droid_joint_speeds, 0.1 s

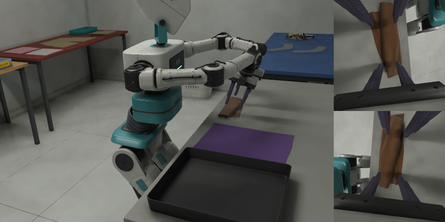R joints 91 -14 -86 57 -74 98 -13, 387 135 52, -30 3 -95, 95 -8 -30, 59. L joints 95 53 -93 99 105 -104 -47, 400 279 52, -30 2 -95, -95 7 30, 45. Torso joints 300. Base. Camera 638 -1414 661, -34 86 -38, 94 35 -4

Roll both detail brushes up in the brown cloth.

[0.21, 0.16, -0.14, 0.95, -0.35, -0.32, 0.71, 0.52, 0.05, 0.50, 0.11, 0.88, -0.38, 0.39, 0.33, 0.51, 0.000, 0.000, 0.000, 0.00]
